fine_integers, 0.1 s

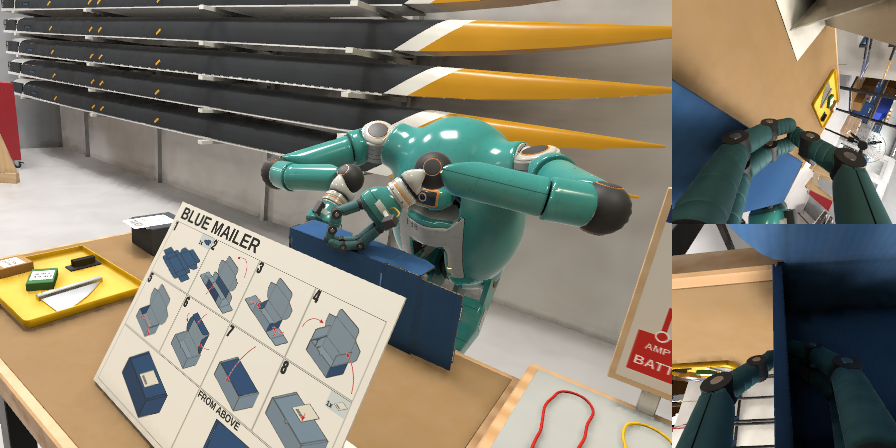R 532 -119 83, 69 0 -72, 1 100 1, 7, tips 0 -14 144, 12 10 144, -12 12 145. L 581 12 173, 47 -57 -67, 51 -45 73, 0, tips 0 12 143, 12 4 142, -12 5 141. Base. Camera 1250 510 465, -77 -57 -29, -62 78 10
53165,-11868,8290,224,23756,97,733,0,-1351,14387,1152,1011,14443,-1151,1174,14486,58130,1164,17315,21477,9027,3011,0,0,1190,14337,1151,431,14173,-1152,518,14084,0,0,0

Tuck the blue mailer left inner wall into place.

53476,-11883,8122,184,23787,47,0,0,554,13538,1151,-343,13842,-1152,-87,13986,58057,1329,17316,21450,9156,2904,341,0,1137,14318,1152,-885,14612,-1151,-852,14591,-3,-4,0
